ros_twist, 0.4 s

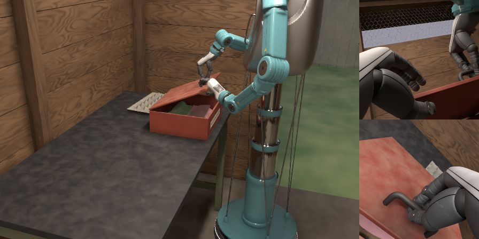R 334 -9 1072, -14 0 -99, 99 -1 -14, 0, tips 16 42 123, 22 52 126, 4 48 125. L 302 130 1064, 64 -65 -42, -55 0 -84, 32, tips 15 -23 125, 21 -70 125, 4 -70 126. Base. Camera -65 1771 1618, 27 -88 -39, -96 -29 1

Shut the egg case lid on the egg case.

right_twist: {linear: {x: 0.000, y: 0.000, z: 0.000}, angular: {x: 0.00, y: 0.00, z: 0.00}}
right_gripper: {position: 0.000}
right_thumb: {thumb_x: 0.000, thumb_y: 0.000, thumb_z: 0.000}
right_index: {index_x: 0.000, index_y: -0.003, index_z: -0.001}
right_middle: {middle_x: 0.000, middle_y: 0.000, middle_z: 0.000}
left_twist: {linear: {x: -0.043, y: 0.048, z: 0.030}, angular: {x: 0.01, y: 0.02, z: 0.01}}
left_gripper: {position: 0.032}
left_thumb: {thumb_x: 0.000, thumb_y: 0.000, thumb_z: 0.000}
left_index: {index_x: 0.000, index_y: 0.000, index_z: 0.000}
left_middle: {middle_x: 0.000, middle_y: 0.000, middle_z: 0.000}
cmd_vel: {linear: {x: 0.000, y: 0.000}, angular: {z: 0.000}}
